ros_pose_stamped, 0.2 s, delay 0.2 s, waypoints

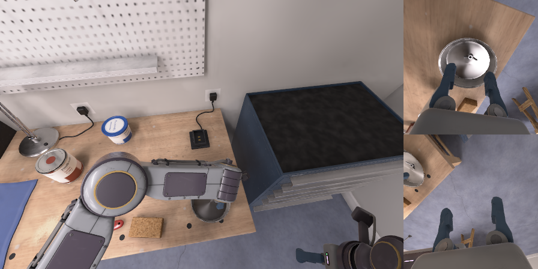R 270 -229 263, 0 0 -100, 0 -100 0, 72. L 387 3 102, -1 0 -100, -92 -40 1, 52. Base. Camera 229 19 691, 54 15 -83, 26 -96 0
right_pose: {position: {x: 0.2702, y: -0.2293, z: 0.2631}, orientation: {x: 1.000, y: 0.000, z: 0.000, w: 0.000}}
right_gripper: {position: 0.0720}
left_pose: {position: {x: 0.3867, y: 0.0026, z: 0.1016}, orientation: {x: 0.837, y: -0.547, z: -0.002, w: 0.002}}
left_gripper: {position: 0.0523}
base: {forward: 0.0000, left: 0.0000, turn_left: 0.000}

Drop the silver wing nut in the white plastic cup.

right_pose: {position: {x: 0.2702, y: -0.2292, z: 0.2632}, orientation: {x: 1.000, y: 0.000, z: 0.000, w: 0.000}}
left_pose: {position: {x: 0.3870, y: 0.0018, z: 0.0949}, orientation: {x: 0.842, y: -0.540, z: 0.001, w: 0.000}}
base: {forward: -0.0002, left: -0.0005, turn_left: -0.001}
